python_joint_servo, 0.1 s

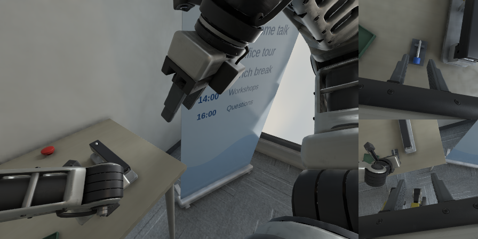R joints 137 65 -79 137 -63 97 64, 288 -197 1094, 47 11 -88, 23 -97 0, 49. L joints 98 3 -112 108 -118 84 124, 415 -20 812, 53 13 -84, 23 -97 0, 36. Torso joints 311. Base. Camera 110 -56 1207, 67 -53 -52, -62 -78 0
right.servo_j([2.387, 1.139, -1.386, 2.384, -1.092, 1.687, 1.112])
right.gripper.move(0.049)
left.servo_j([1.705, 0.047, -1.951, 1.876, -2.060, 1.471, 2.163])
left.gripper.move(0.036)
torso.move(0.311)
base.move(0.000, 0.000, 0.000)

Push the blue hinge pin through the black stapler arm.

left.servo_j([1.664, 0.034, -1.985, 1.860, -2.107, 1.454, 2.186])
